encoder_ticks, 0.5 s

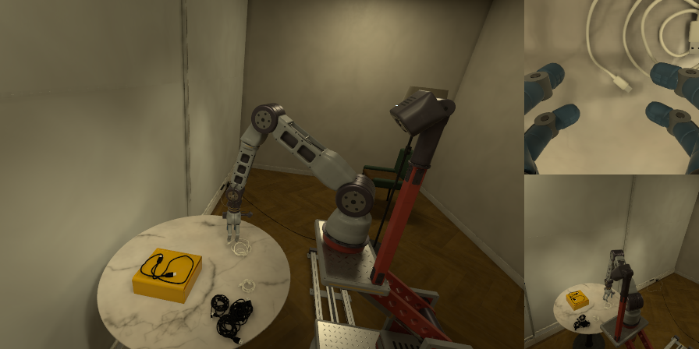R joints 19 55 112 163 -11 71, 705 -179 58, 3 -7 -100, -28 96 -7, 70, tips 19 -47 147, 18 39 141, -18 38 140, -18 -37 139. Torso joints 505. Base. Camera 499 826 835, 8 -92 -39, -99 -13 9
2264,2670,3318,3901,1918,2857,70,19,-47,147,18,39,141,-18,38,140,-18,-37,139,505,0,0,2048

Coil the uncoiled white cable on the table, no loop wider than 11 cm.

2265,2688,3299,3883,1914,2365,35,19,-28,130,18,21,130,-18,19,130,-18,-22,130,505,0,0,2048
